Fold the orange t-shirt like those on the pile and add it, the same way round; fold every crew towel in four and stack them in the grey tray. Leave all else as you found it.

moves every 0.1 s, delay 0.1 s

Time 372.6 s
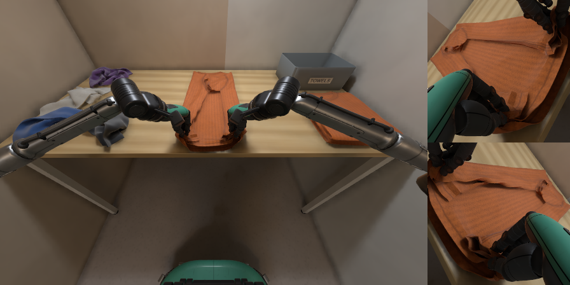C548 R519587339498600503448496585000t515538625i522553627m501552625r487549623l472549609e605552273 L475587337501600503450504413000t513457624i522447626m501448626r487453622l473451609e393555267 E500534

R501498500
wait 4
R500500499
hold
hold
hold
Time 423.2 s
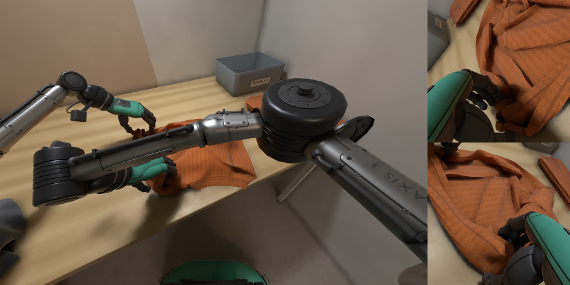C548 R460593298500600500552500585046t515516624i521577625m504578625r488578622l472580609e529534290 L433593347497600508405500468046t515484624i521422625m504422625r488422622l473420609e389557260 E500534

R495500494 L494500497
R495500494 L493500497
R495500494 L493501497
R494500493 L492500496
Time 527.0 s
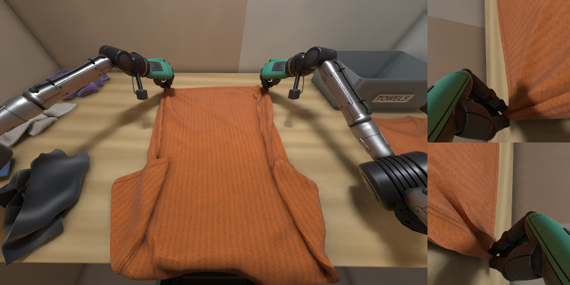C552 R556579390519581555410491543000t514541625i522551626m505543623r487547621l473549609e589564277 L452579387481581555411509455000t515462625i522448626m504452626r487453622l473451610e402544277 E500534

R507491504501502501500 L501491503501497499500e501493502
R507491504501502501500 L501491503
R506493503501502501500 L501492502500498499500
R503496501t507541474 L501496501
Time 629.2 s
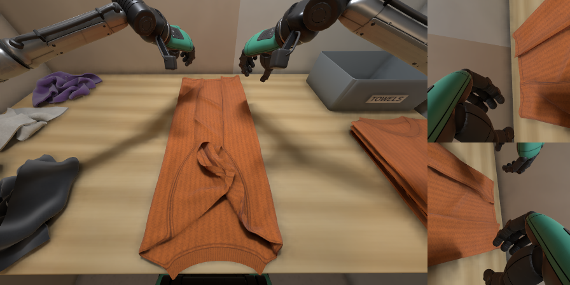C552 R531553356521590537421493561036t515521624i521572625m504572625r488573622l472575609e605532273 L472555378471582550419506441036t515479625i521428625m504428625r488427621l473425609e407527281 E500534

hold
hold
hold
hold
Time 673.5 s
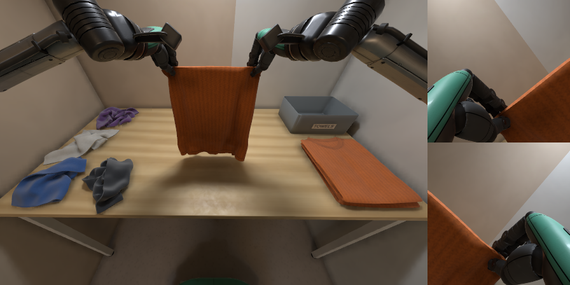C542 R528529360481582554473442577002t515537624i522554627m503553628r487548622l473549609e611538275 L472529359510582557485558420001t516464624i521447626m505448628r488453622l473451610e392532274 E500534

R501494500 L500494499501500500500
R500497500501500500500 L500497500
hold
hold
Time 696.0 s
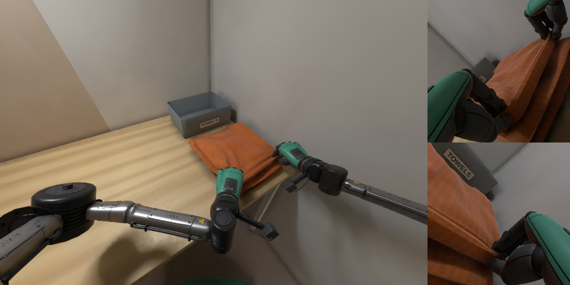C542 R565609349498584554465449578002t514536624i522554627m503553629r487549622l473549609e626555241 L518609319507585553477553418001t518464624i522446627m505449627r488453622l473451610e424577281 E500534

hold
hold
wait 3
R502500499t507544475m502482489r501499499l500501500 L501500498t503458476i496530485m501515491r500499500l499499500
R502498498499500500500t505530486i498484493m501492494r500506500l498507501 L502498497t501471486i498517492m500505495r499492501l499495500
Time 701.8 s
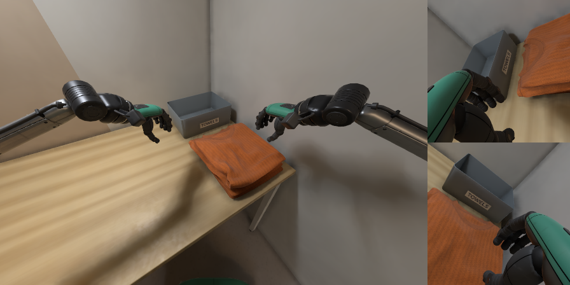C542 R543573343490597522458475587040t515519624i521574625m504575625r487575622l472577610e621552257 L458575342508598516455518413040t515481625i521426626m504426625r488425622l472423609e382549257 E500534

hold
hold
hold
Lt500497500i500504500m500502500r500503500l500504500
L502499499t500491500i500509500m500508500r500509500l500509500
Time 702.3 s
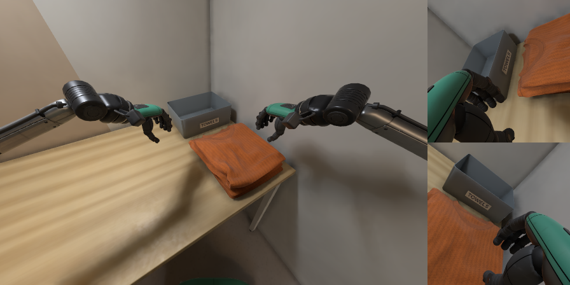C542 R543573343489597522458475587040t515519624i521574625m504575625r487575622l472577610e621552257 L458575343508598516455518413040t515481625i521426626m504426625r488425622l472423609e382549257 E500534

L504499499t500488500i500513500m500512500r500512500l500513500
L505500498t500488500i500512500m500512500r500513500l500512500
L507500498t500496500i500506500m500505500r500506500l500505500
L509501497t500496500i500504500m500505500r500504500l501503500
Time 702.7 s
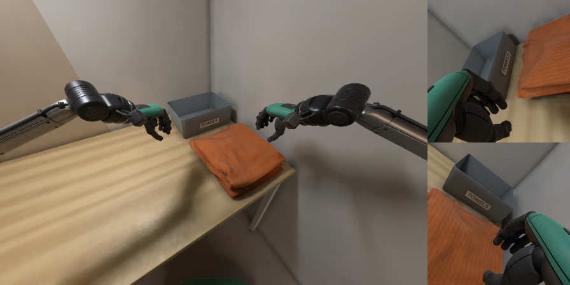C542 R543573343490597522458475587040t515519624i521574625m504575625r487575622l472577610e621552257 L459575342508598516455518413014t515468625i521440626m504438625r488439622l472437609e382549258 E500534

L512501496501500501500t500497499i500503499m500501500
L513501496t501488496i499507497m500503499
L515501495501499501500t500498500i500501500m500501500e505500508
L517502495501499501500t501493498i500503499m500502499
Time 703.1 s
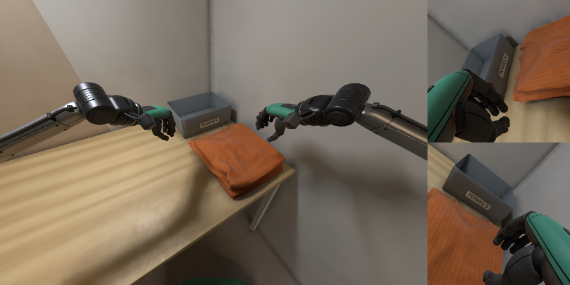C542 R543573343490597522458475587040t515519624i521574625m504575625r487575622l472577610e621552257 L464576341507598517455518413003t516461623i521445624m504441625r488441622l473439609e383550260 E500534

L518503494t501489496i500505498m500504499
L520504494501500501500t500503501i500497500m500500501
L521504494501499502500m500499501
L521504493
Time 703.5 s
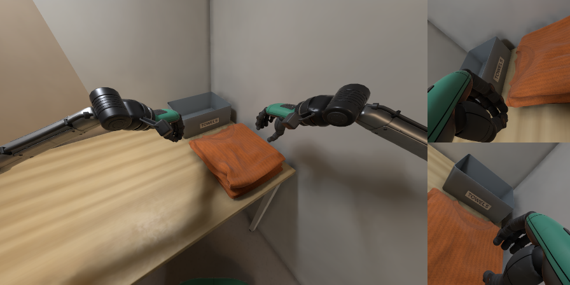C542 R543573343490597522458475587040t515519624i521574625m504575625r487575622l472577610e621552257 L472577339505598518455518413001t516459623i521444624m504443625r488441622l473439609e386552264 E500534

L521505493501499501500i500499501
R499499500 L521507493501499501500
L521507493501499501500
L520507493501500502500
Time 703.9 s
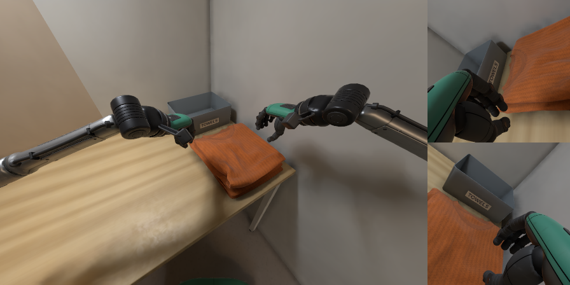C542 R543573343489597522458475587040t515519624i521574625m504575625r487575622l472577610e621552257 L480580336503598519456519412007t515464624i521442625m504442625r488441622l473439609e391555270 E500534

L520507493502500502500
L520508494
L519509493501499501500
L519509494501499501500
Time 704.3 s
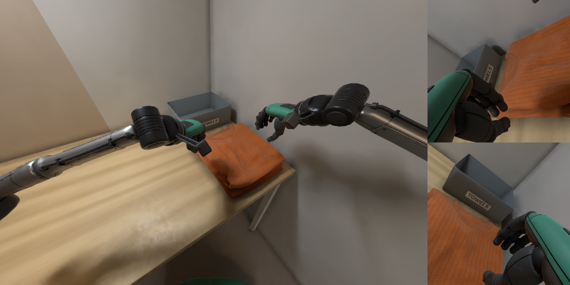C542 R543573343490597522458475587040t515519624i521574625m504575625r487575622l472577610e621552257 L488583334501598521456520412007t515464624i521442625m504442625r488441622l473439609e397558274 E500534

L519509493501499501500e514505511
L518509493501499502500
L518509493
L518509494501499501500
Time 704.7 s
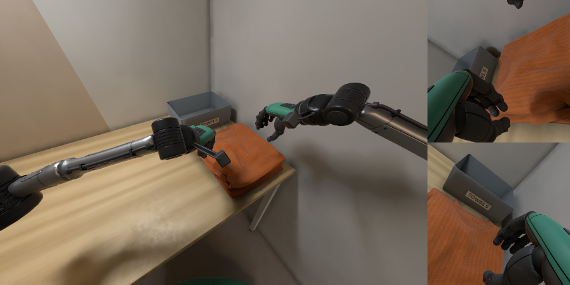C542 R543572343490597522458476587040t515519624i521574625m504575625r487575622l472577610e621552257 L496586331499597523457520412007t515464624i521442625m504442625r488441622l473439609e403561279 E500534

L518509494502499501500
L518510493
L517510493501500501500
L517511493
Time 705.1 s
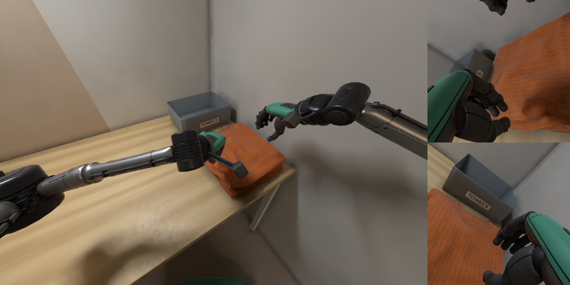C542 R543572343490597522458475587040t515519624i521574625m504575625r487575622l472577610e621552257 L502590329497597524458521412007t515464624i521442625m504442625r488441622l473439609e410564282 E500534

L518511494
L518513494500500501500
L517514494
L515516494e512506502
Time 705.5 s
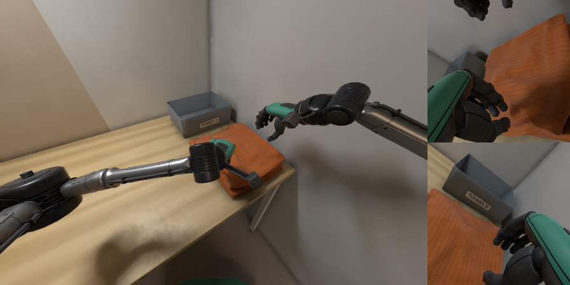C542 R543572343490597522458475587040t515519624i521574625m504575625r487575622l472577610e621552257 L510595326496597525458521412007t515464624i521442625m504442625r488441622l473439609e416567284 E500534

L511517494e508506500
L507518495e505507498
L504519496e502508496
L503519496e501508496
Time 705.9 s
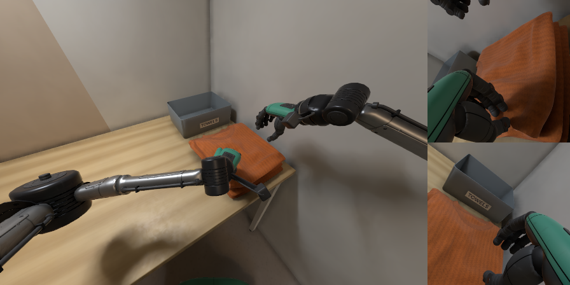C542 R543573343489597522458475587040t515519624i521574625m504575625r487575622l472577610e621552257 L514603324496597524458520412007t515464624i521442625m504442625r488441622l473439609e420570284 E500534

L504517494e502507497
L505513491
L505507490
L505504489
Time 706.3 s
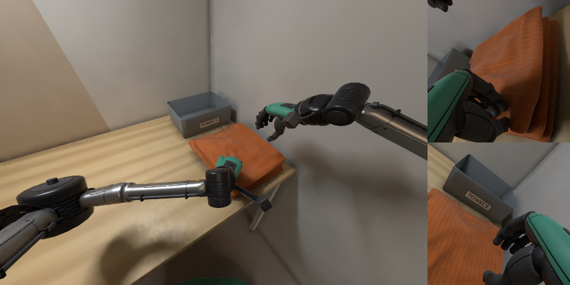C542 R543572343489597522458475587040t515519624i521574625m504575625r487575622l472577610e621552257 L516609321496597525458521412007t515464624i521442625m504442625r488441622l473439609e421573283 E500534

L505502490
L504501491
L504501493
L503501494
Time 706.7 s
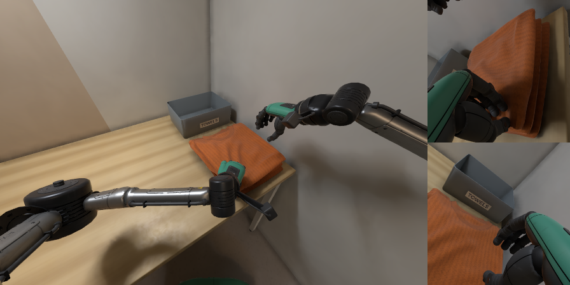C542 R543572343490597522458475587040t515519624i521574625m504575625r487575622l472577610e621552257 L518610317496597525458521412007t515464624i521442626m504442625r488441622l473439609e423575282 E500534

L502501495
L501500496
hold
hold
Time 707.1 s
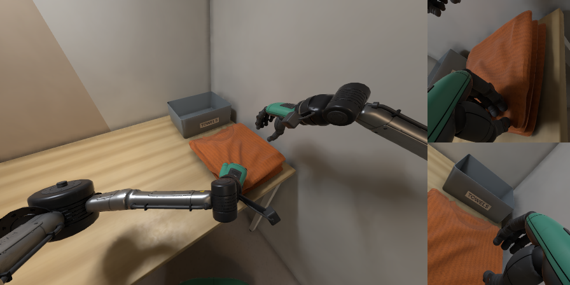C542 R543572343490597522458475587040t515519624i521574625m504575625r487575622l472577610e621552257 L519610316496597525458521412007t515464624i521442626m504442625r488441622l473439609e424575282 E500534

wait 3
L500498499t500505500i500495499m500495500r500495500l500495500
L501495498t500511500i500487499m500489500r500491500l500491500
L501490496t500516500i500480499m500485500r500485500l499486500
L500486495r500490500l500489500
L497481496500500499500i500495500r500493500l500493500
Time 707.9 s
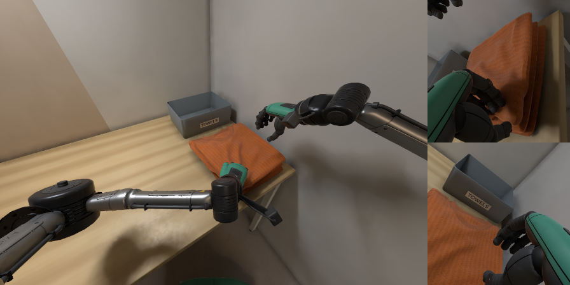C542 R543572343490597522458475587040t515519624i521574625m504575625r487575622l472577610e621552257 L519609315496597524458521412022t515471624i521433625m504434625r488434622l473432609e425575283 E500534

L493476498i500502501
L486472502499500499500e488487503
L481470506499500498500e481484502
R500500500 L475470510499500497500
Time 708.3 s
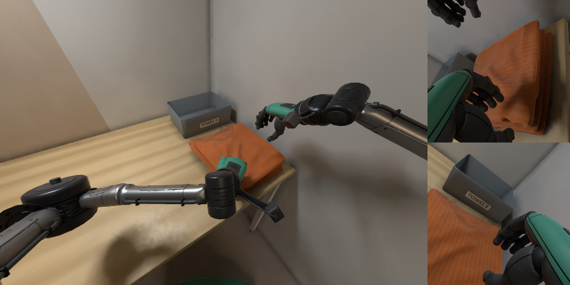C542 R543572343489597522458475587040t515519624i521574625m504575625r487575622l472577610e621552257 L516599314497597524458521412040t515481624i521425625m504426625r488425622l473423609e422572284 E500534

L472473512
L471478513499500498500
L472482513498500498500
L471485513498501498500
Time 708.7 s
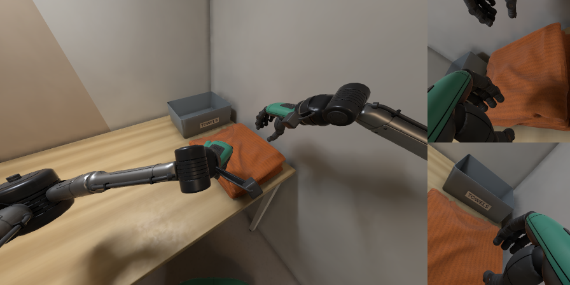C542 R543573343489597522458475587040t515519624i521574625m504575625r487575622l472577610e621552257 L505588319501597523458521412040t515481624i521425625m504426625r488425622l473423609e411567282 E500534

L471486513
L470487514499501499500
L469487514499501499500
L467488516498501499500e474484482
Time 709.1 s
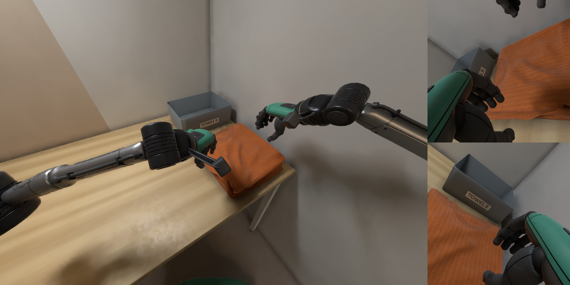C542 R543573343489597522458475587040t515519624i521574625m504575625r487575622l472577610e621552257 L494582324503598521458520412040t515481624i521425625m504426625r488425622l473423609e400562276 E500534

L467490516498501499500e475484481
L466490517499501499500
L466491518499501499500
L465493519499501499500
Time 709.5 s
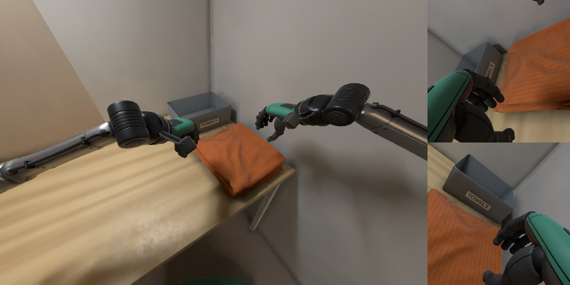C542 R543573343489597522458475587040t515519624i521574625m504575625r487575622l472577610e621552257 L480578330505598519457519412040t515481624i521425625m504426625r488425622l473423609e390556268 E500534

L465495519498501498500
L468496517
L471496515499501499500
L477498513
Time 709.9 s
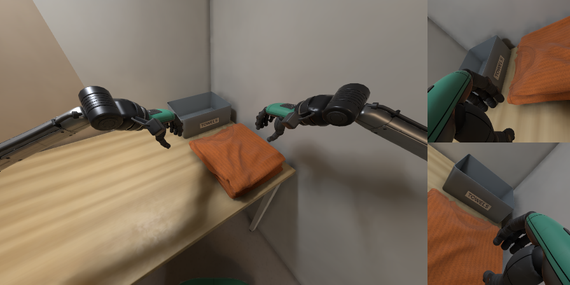C542 R543573343489597522458475587040t515519624i521574625m504575625r487575622l472577610e621552257 L468576337507598517456518412040t515481624i521425625m504426625r488425622l473423609e384552261 E500534

L481498511500501499500
L487499507
L492500504
hold
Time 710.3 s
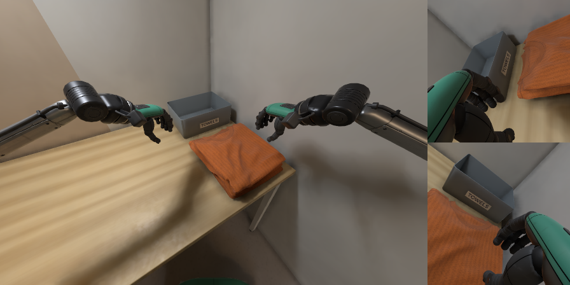C542 R543573343489597522458475587040t515519624i521574625m504575625r487575622l472577610e621552257 L458575342508598516455518413040t515481624i521425625m504426625r488425622l473423609e382550257 E500534

L499500501
hold
hold
hold
B500502504
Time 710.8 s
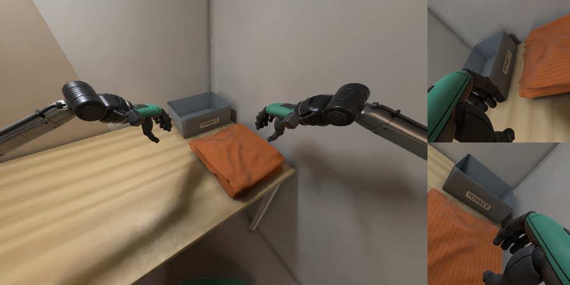C542 R543573343489597522458475587040t515519624i521574625m504575625r487575622l472577610e621552257 L458575343508598516455518413040t515481624i521425625m504426625r488425622l473423609e382550257 E500534

B500506512
B500511522
B499516531
B499520540
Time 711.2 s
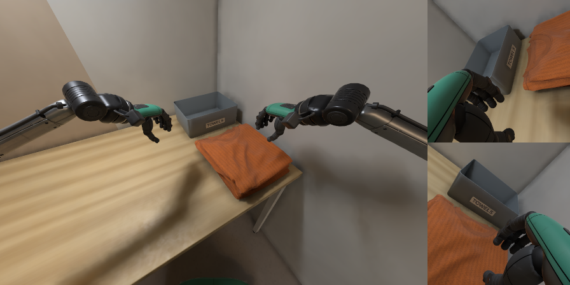C542 R543573343489597522458475587040t515519624i521574625m504575625r487575622l472577610e621552256 L458575343508598516455518413040t515481624i521425625m504426625r488425622l473423609e382550259 E500534

B498524549
B498528557
B497532564
B497534570
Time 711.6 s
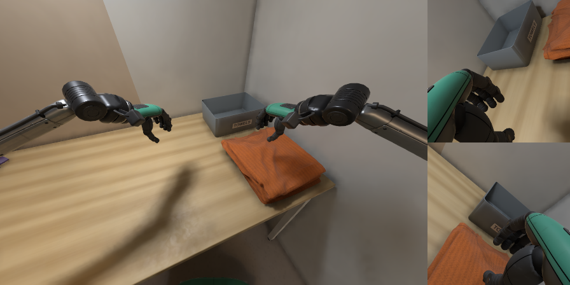C542 R543573343489597522458475587040t515519624i521574625m504575625r487575622l472577610e623552254 L458575343508598516455518413040t515481624i521425625m504426625r488425622l473423609e384550260 E500534

B496537575
B496539579
B496541583
B496542586
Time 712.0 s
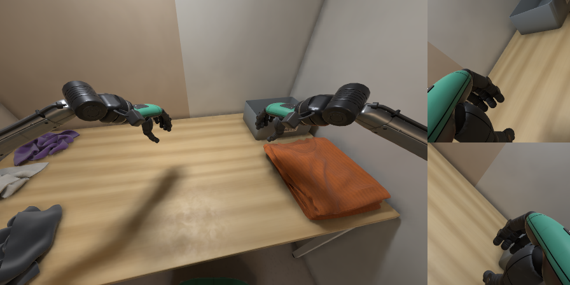C542 R543573343489597522458476587040t515519624i521574625m504575625r487575622l472577610e624552253 L458575343508598516455518413040t515481624i521425625m504426625r488425622l473423609e385550261 E500534

B496543587
B496543587
L500499498 B496543586
B496542584
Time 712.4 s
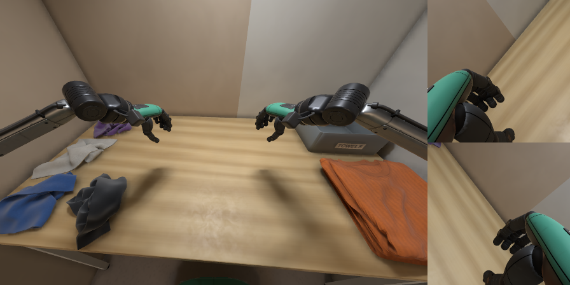C542 R543573343490597522458476587040t515519624i521574625m504575625r487575622l472577610e624552253 L458575343508598516455518413040t515481624i521425625m504426625r488425622l473423609e386550261 E500534

B496540581
B496538577
B496536572
B497533566
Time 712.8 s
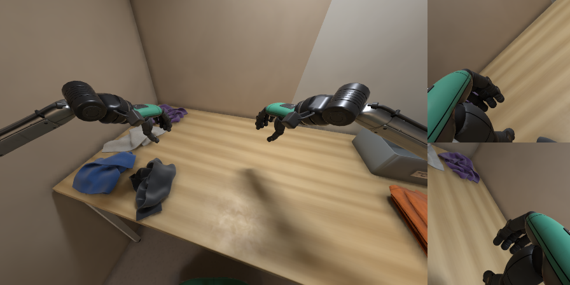C542 R543573343490597522458476587040t515519624i521574625m504575625r487575622l472577610e621552257 L458575343509598516455518413040t515481624i521425625m504426625r488425622l473423609e382550257 E500534

B498529560
B499526552
B499522544
B499518535
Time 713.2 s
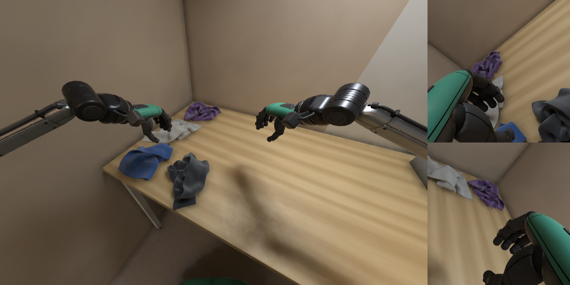C542 R543573343490597522458476587040t515519624i521574625m504575625r487575622l472577610e623552255 L458575343509598516455518413040t515481624i521425625m504426625r488425622l473423609e384550259 E500534

B499513526
B499508516
B500503507
hold
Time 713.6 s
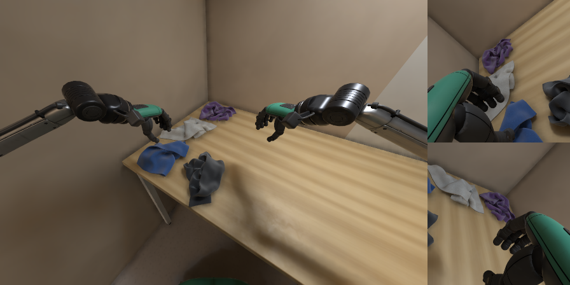C542 R543573343490597522458476587040t515519624i521574625m504575625r487575622l472577610e622552257 L458575343509598516455518413040t515481624i521425625m504426625r488425622l473423609e383550258 E500534

hold
hold
hold
hold
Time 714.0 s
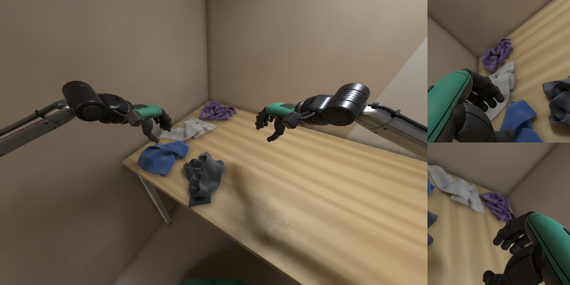C542 R543573343489597522458475587040t515519624i521574625m504575625r487575622l472577610e621552257 L458575343508598516455518413040t515481624i521425625m504426625r488425622l473423609e382550257 E500534

hold
hold
E502499
E514495
